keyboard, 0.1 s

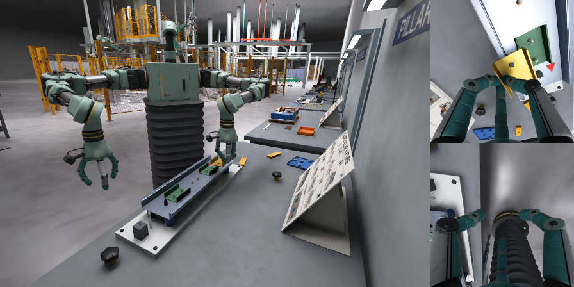R -385 357 631, 0 100 0, -62 0 79, 69, tips 0 -42 147, 37 21 147, -37 21 146. L 50 363 823, 0 100 0, -91 0 41, 0, tips 0 8 146, 7 -5 144, -3 -5 145. Base. Camera 492, 0 33 94, 100 -1 0

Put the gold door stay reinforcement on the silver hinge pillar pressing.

L> a20 f1 s16 z23
